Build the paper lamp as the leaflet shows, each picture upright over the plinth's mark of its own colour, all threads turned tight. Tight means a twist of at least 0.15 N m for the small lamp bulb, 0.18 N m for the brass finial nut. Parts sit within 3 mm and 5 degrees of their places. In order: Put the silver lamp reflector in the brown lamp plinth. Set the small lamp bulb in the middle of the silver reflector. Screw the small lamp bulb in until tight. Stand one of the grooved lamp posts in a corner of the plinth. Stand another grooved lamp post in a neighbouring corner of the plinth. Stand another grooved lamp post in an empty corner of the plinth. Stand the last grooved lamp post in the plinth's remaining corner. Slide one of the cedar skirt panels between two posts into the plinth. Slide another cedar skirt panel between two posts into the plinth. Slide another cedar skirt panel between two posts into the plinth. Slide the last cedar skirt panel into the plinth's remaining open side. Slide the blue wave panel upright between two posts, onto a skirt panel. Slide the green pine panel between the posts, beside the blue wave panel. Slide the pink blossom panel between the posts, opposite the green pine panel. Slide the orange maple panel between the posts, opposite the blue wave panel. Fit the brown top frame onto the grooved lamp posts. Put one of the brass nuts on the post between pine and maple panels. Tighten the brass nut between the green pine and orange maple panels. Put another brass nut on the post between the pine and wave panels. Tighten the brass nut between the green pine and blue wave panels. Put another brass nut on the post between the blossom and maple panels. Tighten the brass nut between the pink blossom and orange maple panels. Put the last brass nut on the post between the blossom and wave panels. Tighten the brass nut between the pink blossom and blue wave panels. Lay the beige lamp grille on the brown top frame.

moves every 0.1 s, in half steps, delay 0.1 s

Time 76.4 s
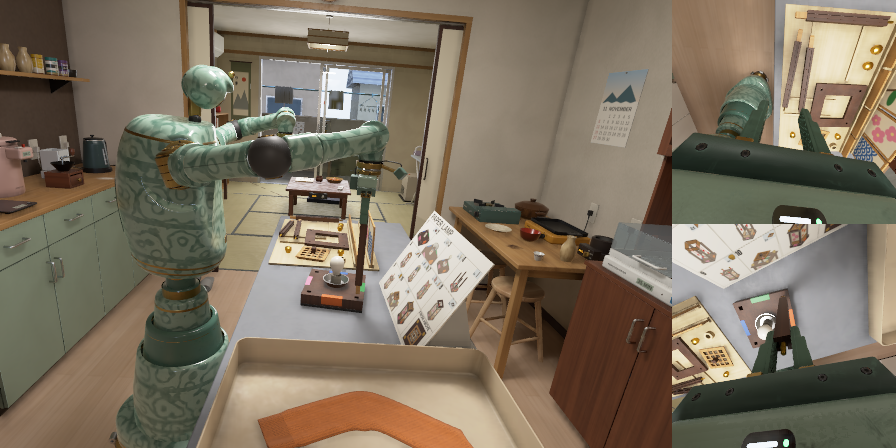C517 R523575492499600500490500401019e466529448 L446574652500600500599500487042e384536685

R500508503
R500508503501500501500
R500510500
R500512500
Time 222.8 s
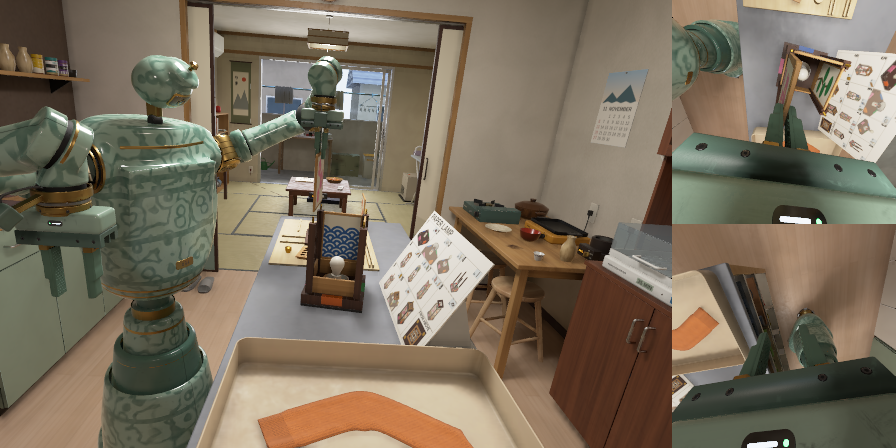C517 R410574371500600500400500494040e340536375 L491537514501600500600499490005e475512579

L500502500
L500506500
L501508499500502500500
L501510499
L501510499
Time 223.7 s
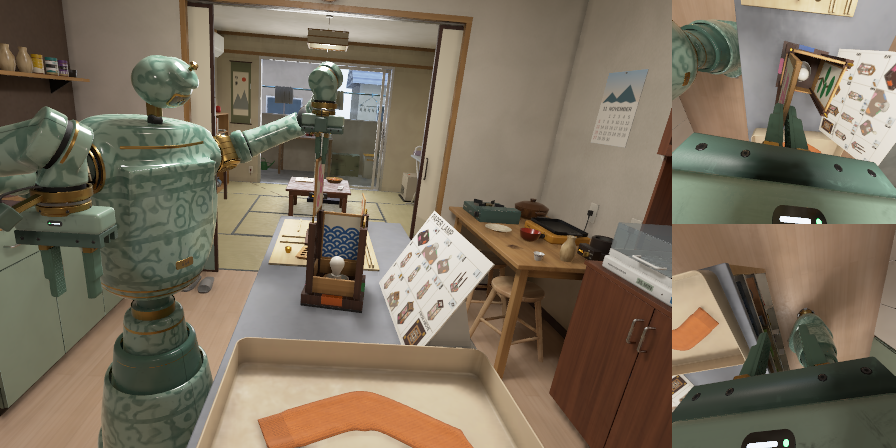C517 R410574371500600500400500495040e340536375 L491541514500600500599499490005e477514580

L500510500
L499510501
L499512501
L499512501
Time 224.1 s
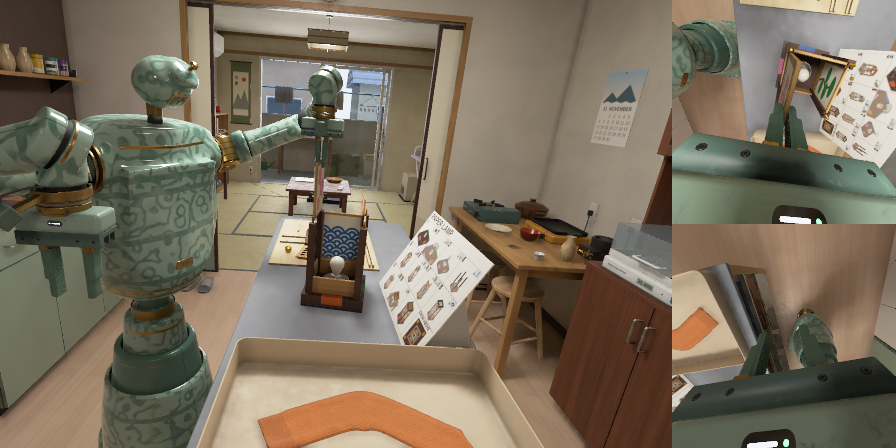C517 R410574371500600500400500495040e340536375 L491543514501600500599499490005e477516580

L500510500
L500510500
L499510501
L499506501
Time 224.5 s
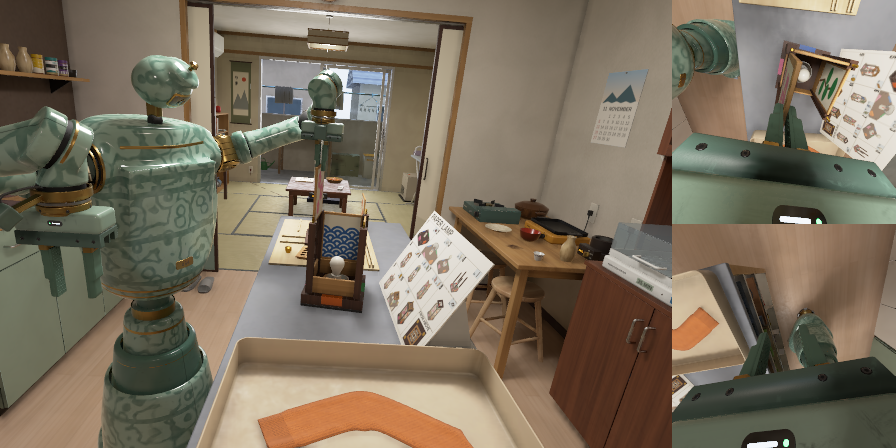C517 R410574371500600500400500495040e340536375 L491546514501600500599499490005e478517580

hold
L499500499
hold
hold
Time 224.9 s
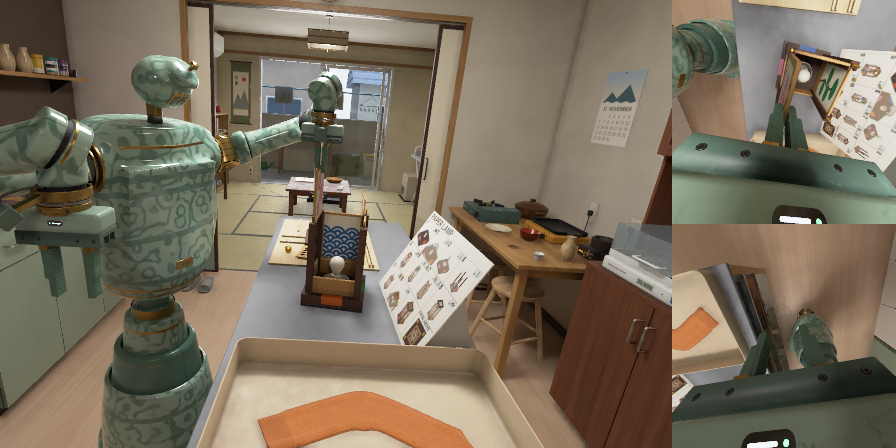C517 R410574371500600500400500495040e340536375 L491547514500600500599499490005e478518581

L499508501
L499518501
L499534501
L500548500
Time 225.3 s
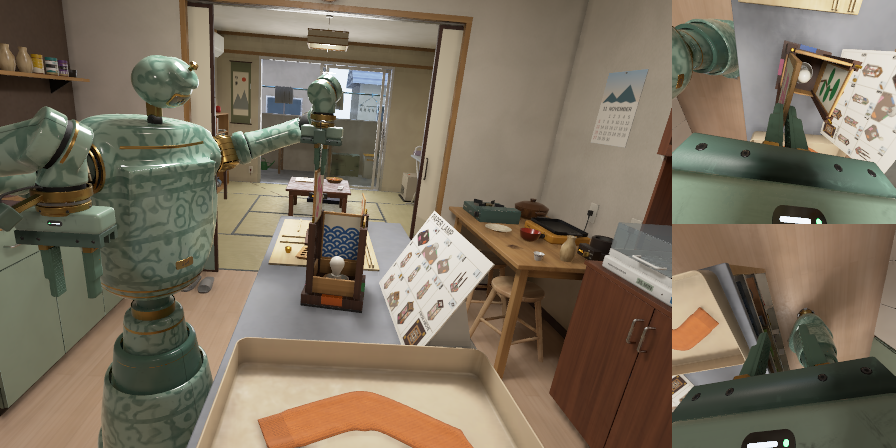C517 R410574371500600500400500494040e340536375 L491549514501600500599499490005e478519581

L500560500
L500564500
L499566501500498500500
L499564501
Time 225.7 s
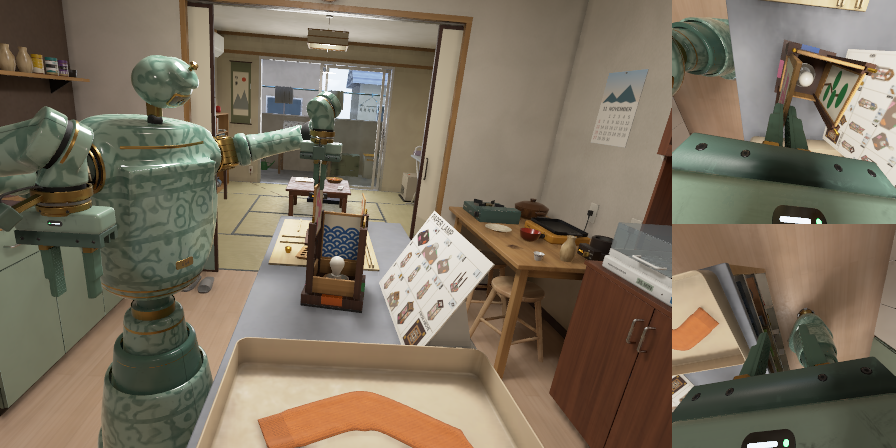C517 R410574371500600500400500494040e340536375 L491561514501600500599499489005e480527582

L499564501
L500564500
L500560500
L500552500
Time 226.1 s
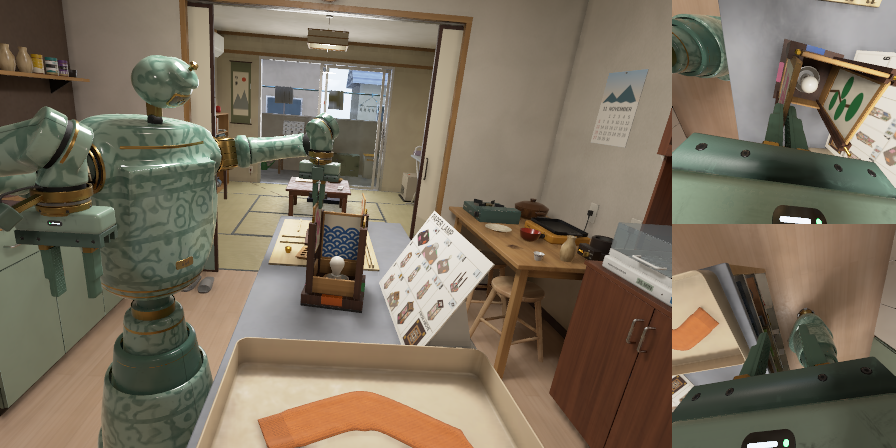C517 R410574371500600500400500495040e340536375 L491575514501600500600499490005e481535584

L499540501
L499528501
L500516500
L500510500
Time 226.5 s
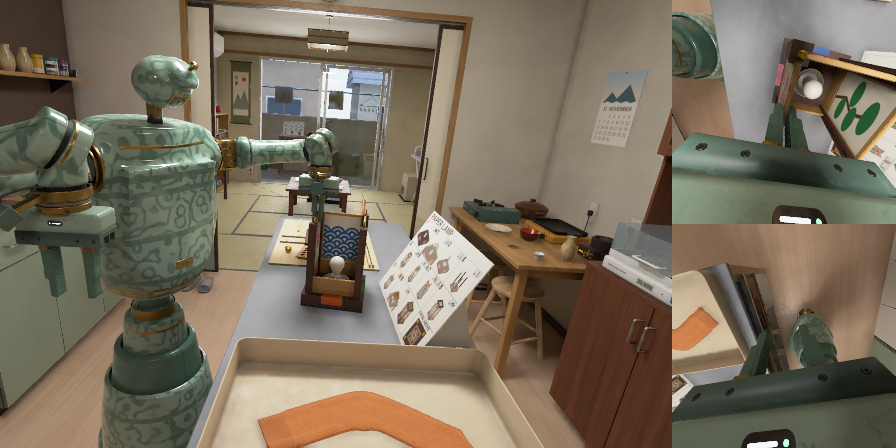C517 R410574371500600500400500495040e340536375 L491584514501600500600499490005e481540585

hold
hold
L500500500
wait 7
L500500500500500500515
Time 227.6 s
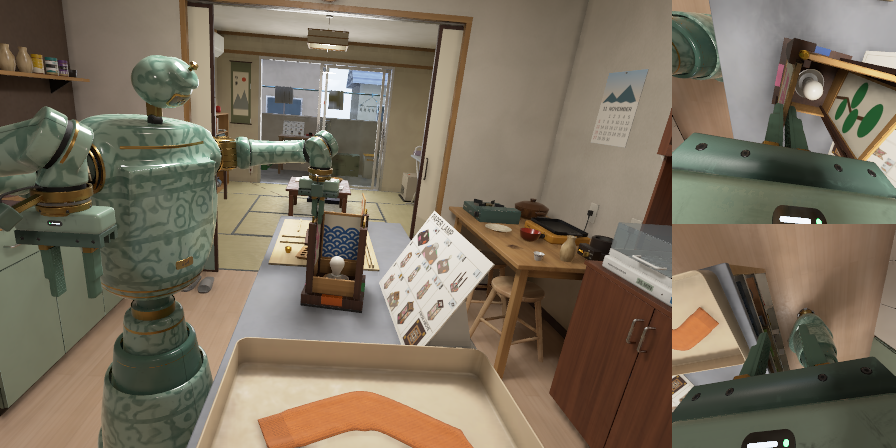C517 R410574371500600500400500495040e340536375 L491585514501600500600499490005e481540585

hold
hold
L499498501
hold
L499496501
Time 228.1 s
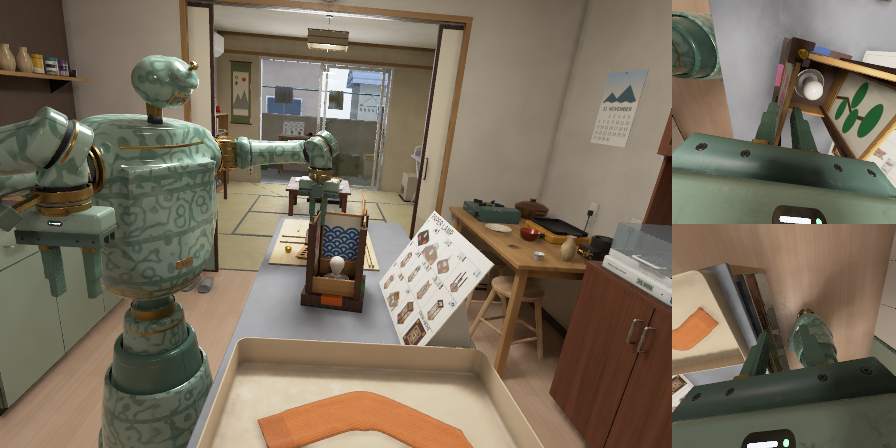C517 R410574371500600500400500495040e340536375 L491585514501600500600499490020e481540585

L499490501
L501468504
L507444510500500500503
L523430527
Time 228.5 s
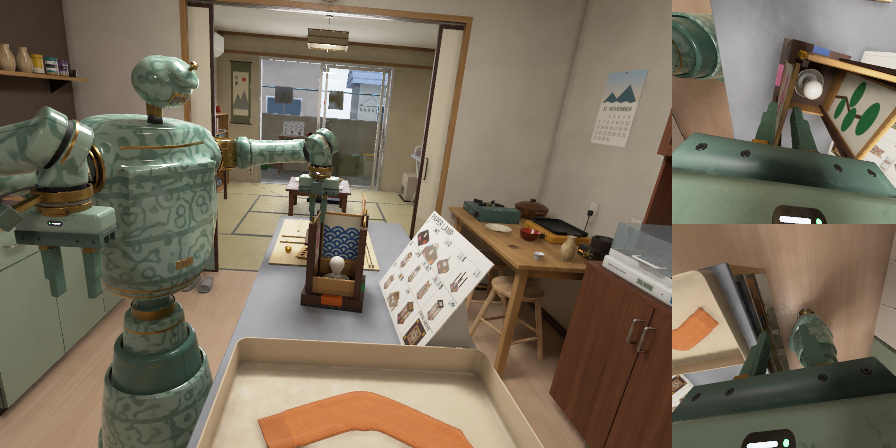C517 R410574371500600500400500495040e340536375 L491582514501600500600499490020e481539585

L540432548
L556454571
L570482585500502500500
L577512593
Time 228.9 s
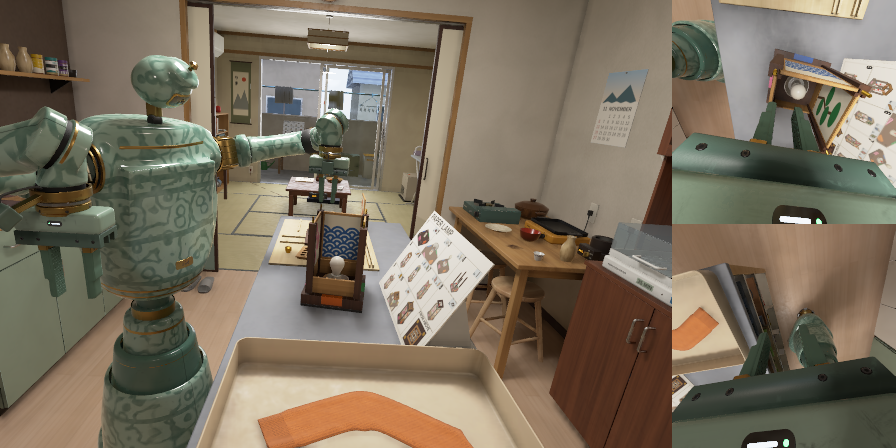C517 R410574371500600500400500495040e340536375 L499569523500600500600500490023e478532591

L580530593
L580542593500500497500
L577544593500502497500
L578546594
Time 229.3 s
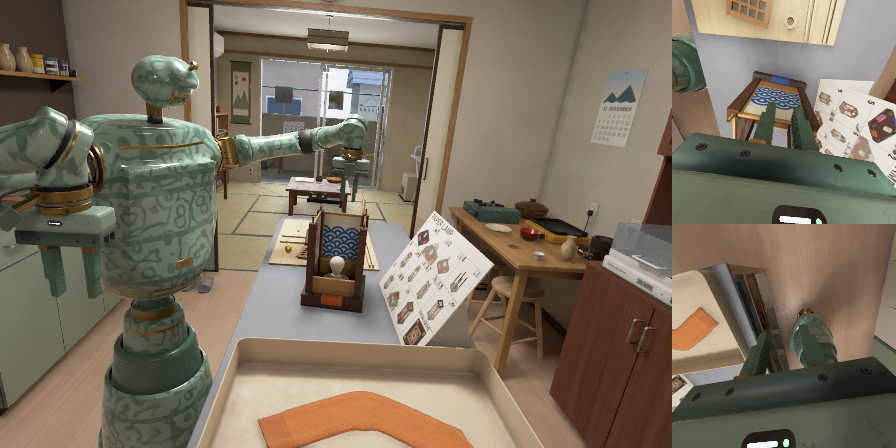C517 R410574371500600500400500495040e340536375 L515574542500600499599500489023e473535600

L580546593
L581546594502500496500
L578546594
L575544591500502497500
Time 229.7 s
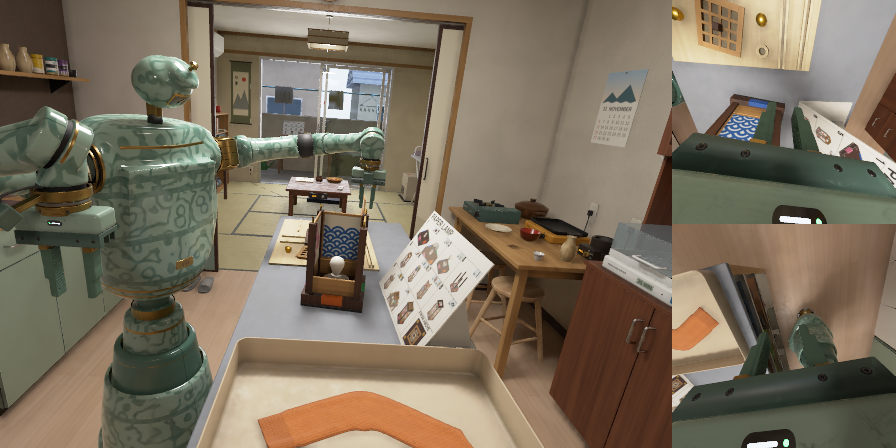C517 R410574371500600500400500495040e340536375 L532583562500600499599500488023e472538603

L570540582500502497500
L555530564
L534520539
L518510519
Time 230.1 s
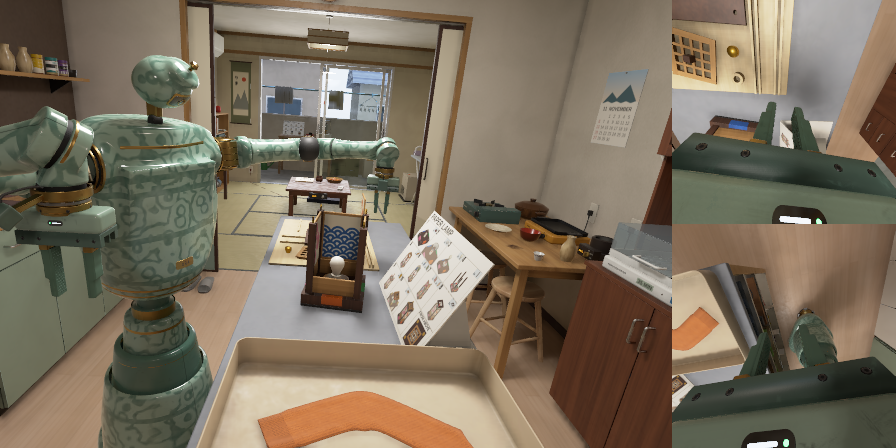C517 R410574371500600500400500495040e340536375 L545591579500600499599499487023e475541599

L506504506
hold
hold
hold
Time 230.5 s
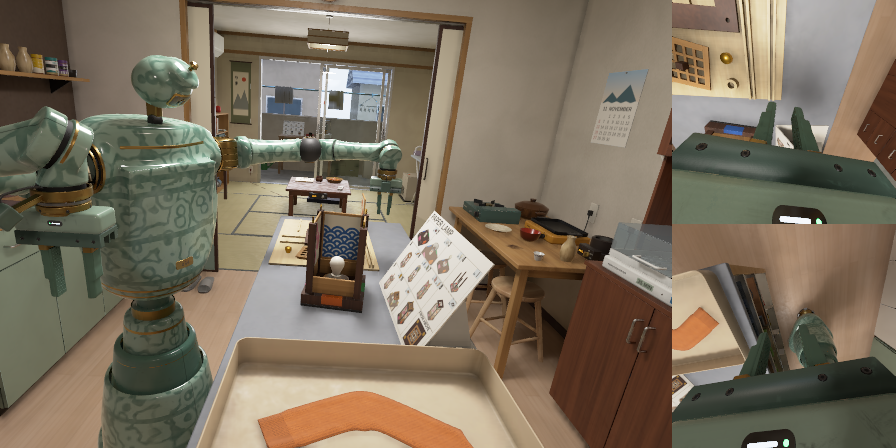C517 R410574371500600500400500495040e340536375 L547592581501600499599499487023e476541597

B498504502
B496511504
B493518507
B490524510
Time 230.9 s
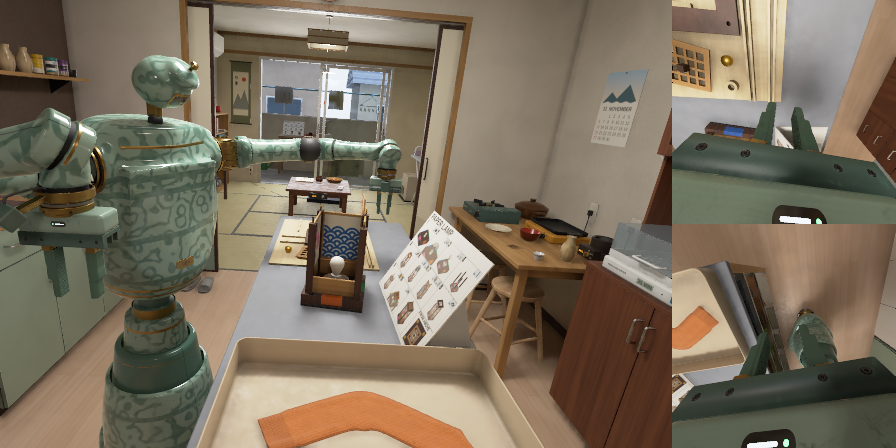C517 R410574372500600501400500494040e341536377 L547592584502600500599498488023e476541600

B488530512
B486536514
B484541516
B482544517
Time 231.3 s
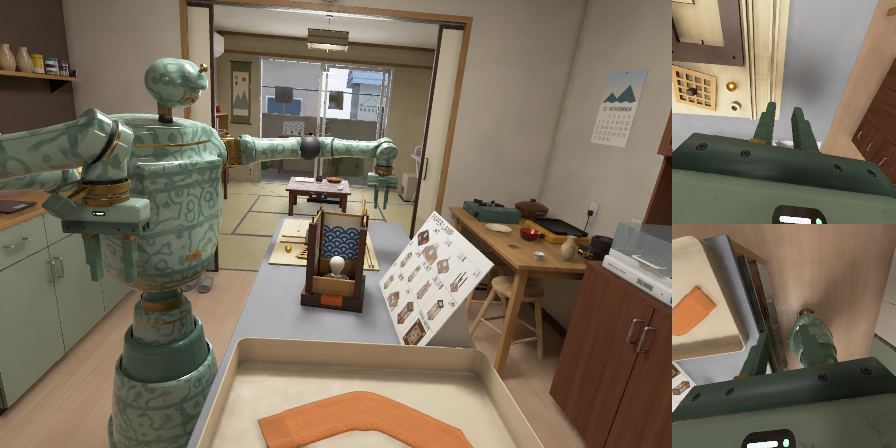C517 R416574387500600501400500491040e347536389 L546592603502600500600498491023e474541617

B481546518
B481547519
B480548519
B481547519
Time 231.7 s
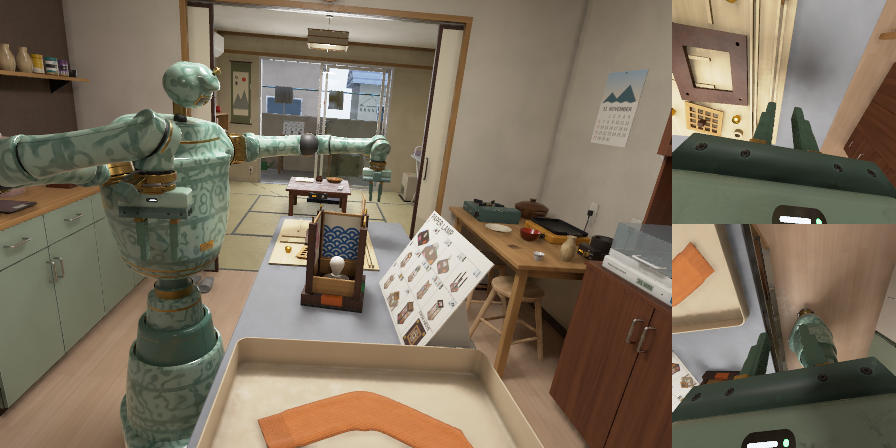C517 R425574411500600500401500485040e355536409 L543592633502600500600498496023e470541642

B482545518
B483541516
B485537515
B487532513
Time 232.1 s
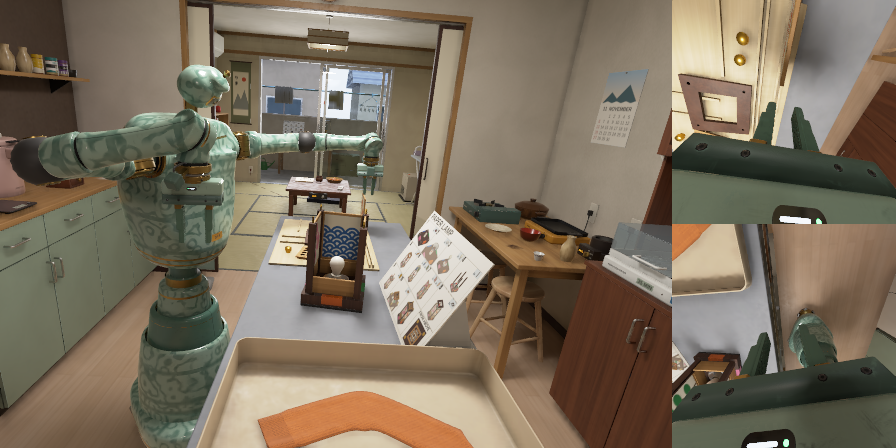C517 R432574434500600500402500480040e362536428 L538593662501600500600499501023e465541668

B490525510
B493519507
B495512505
hold
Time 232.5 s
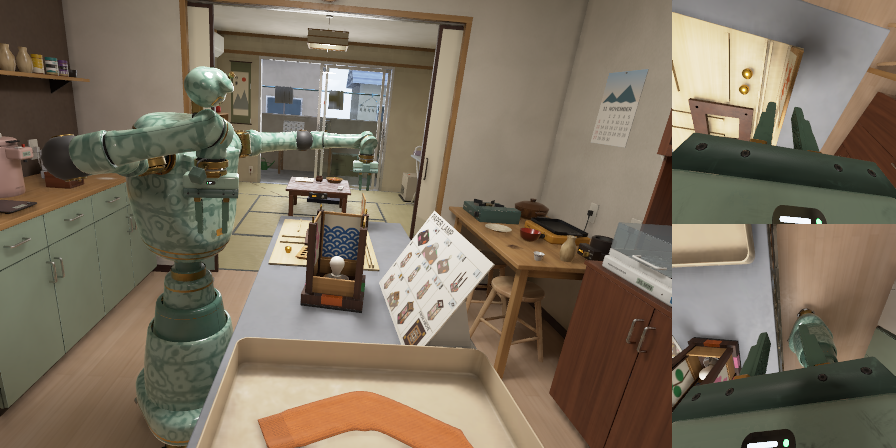C517 R435574449500600500403500477040e366536440 L535593680502600500600498504023e461541683

hold
hold
hold
hold
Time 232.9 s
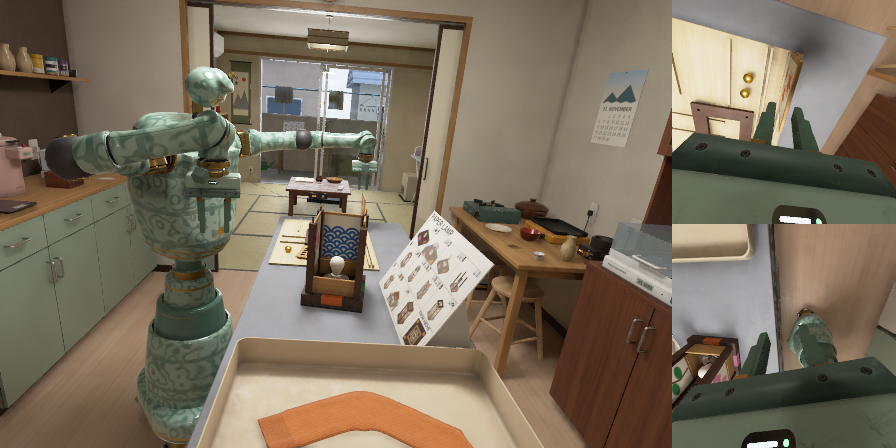C517 R436574450500600500403500477040e366536441 L534592681502600500600498505023e461541684

hold
hold
L500500500
L503512500
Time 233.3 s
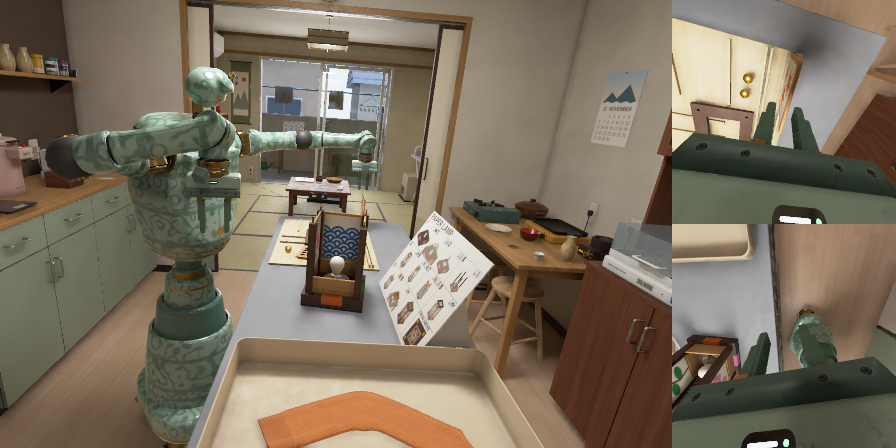C517 R436574450500600500403500477040e366536441 L534592681502600500600498505023e461541684

L507526499501502499500
L509540497
L509548497
L506540497
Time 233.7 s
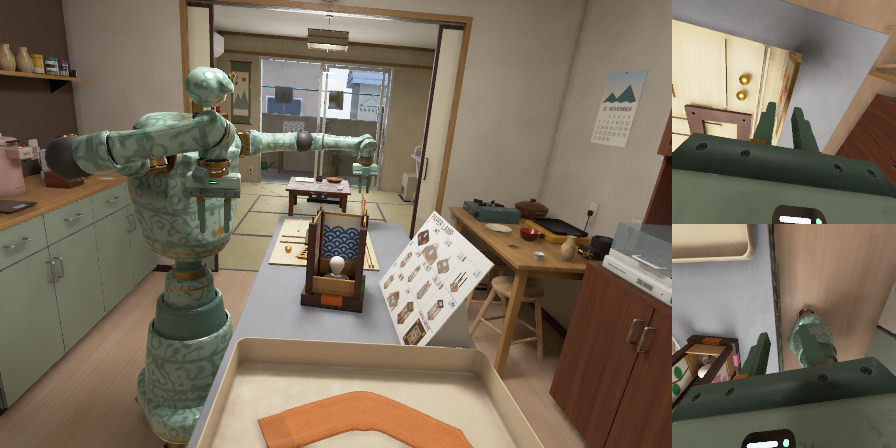C517 R436574450500600500403500477040e366536441 L535597681502600501600498504023e462543683

L503528500
L500512500
hold
hold
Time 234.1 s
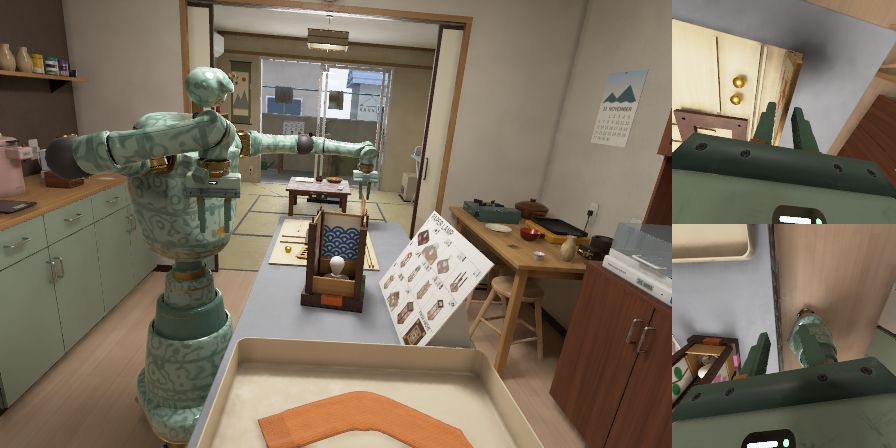C517 R436574450500600500403500477040e366536441 L536604681502600501600498504023e462546682

hold
L499498501500502500477
hold
hold
L500500500
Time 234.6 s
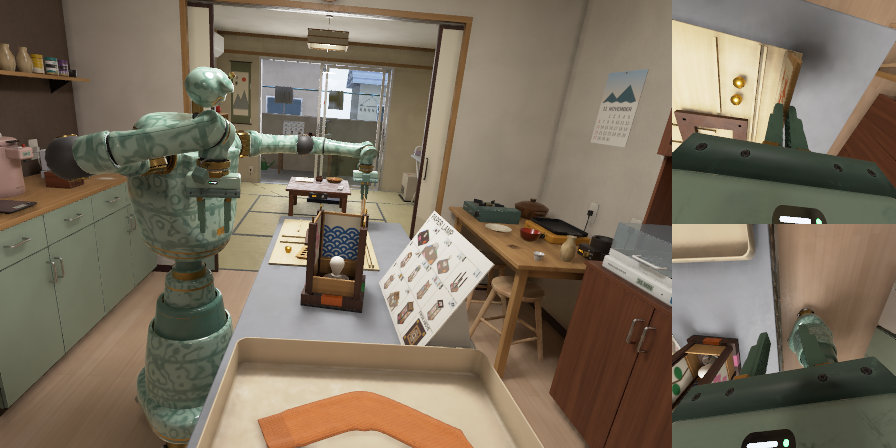C517 R436574450500600500403500477040e366536441 L536604681502600501600498503005e462546682

hold
hold
L500496500501500499500
L501490499
L500478497
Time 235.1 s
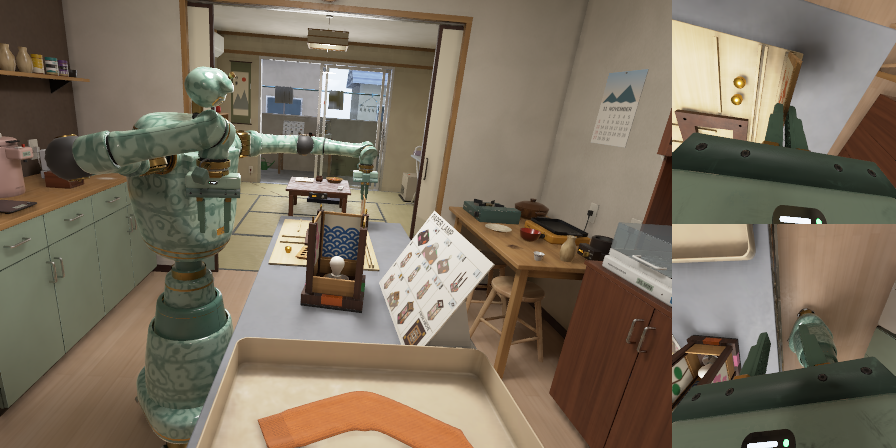C517 R436574450500600500403500477040e366536441 L536604681501600501600498503005e463546682

L499466490500502497500
L491456473500512497500
L480448450500524500500
L468448423501534501500
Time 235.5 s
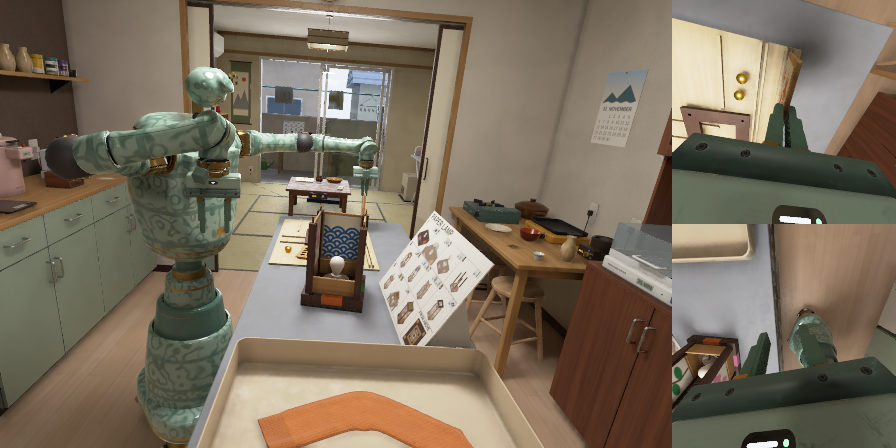C517 R436574450500600500403500477040e366536441 L535598678503600501600497500005e462543683

L462448401501542501500
L458448391499546501500
L458450389499548501500
L458450389500550503500
